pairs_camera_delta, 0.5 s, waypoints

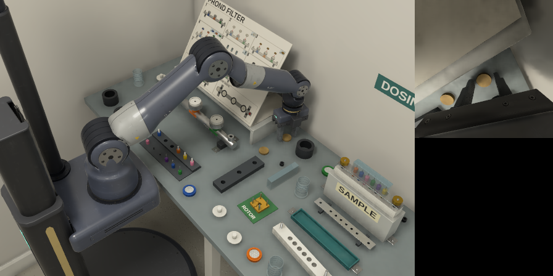R 275 -9 1535, 0 71 70, 92 -27 27, 46. Base. Camera 1892, -1 -71 -70

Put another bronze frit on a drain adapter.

position x=+0 y=-2 z=-1 rotation rx=+0.0 ry=+0.3 rz=-0.3 grip=-15 | base forward=+0 left=+0 turn_left=+0.0
